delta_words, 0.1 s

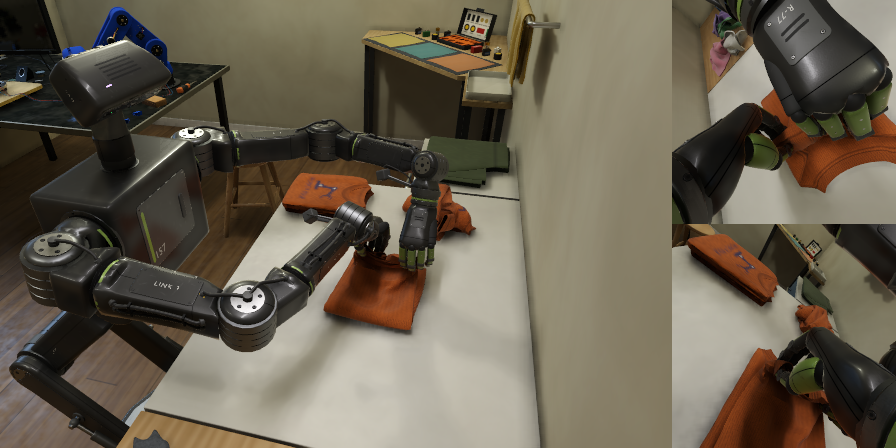R 54 708 932, 5 99 16, 33 -17 93, 0, tips 16 43 122, 21 59 126, 4 58 125, -13 53 122, -27 54 109. L 157 708 894, 4 99 14, 32 -15 93, 0, tips 17 -44 122, 22 -60 126, 4 -57 125, -13 -54 121, -28 -55 109. Base. Camera 776, -1 56 83, 100 2 0

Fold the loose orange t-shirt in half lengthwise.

R right 3 down 12 away 12 tipaway 1 close 1t501516493i499486495m500493497r500500499l500500500 L right 3 down 12 away 12 tipaway 1t500486494i499512496m500505498r500499500 B500500500
